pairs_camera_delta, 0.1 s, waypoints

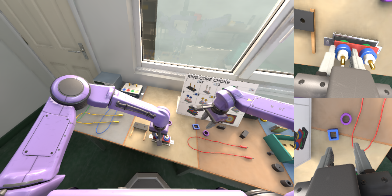R 341 139 563, 0 68 73, 14 73 -67, 46. L 63 224 593, 0 68 73, 96 20 -19, 35. Base. Head 0 47. Camera 1390, 0 -68 -73

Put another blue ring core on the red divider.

R: position x=+0 y=+0 z=+0 rotation rx=-0.3 ry=+0.0 rz=+0.1 | L: position x=+0 y=+0 z=+0 rotation rx=+0.1 ry=+0.7 rz=+0.7 grip=-10 | base forward=+0 left=+0 turn_left=+0.0 | head pan=+0.1 tilt=+0.0
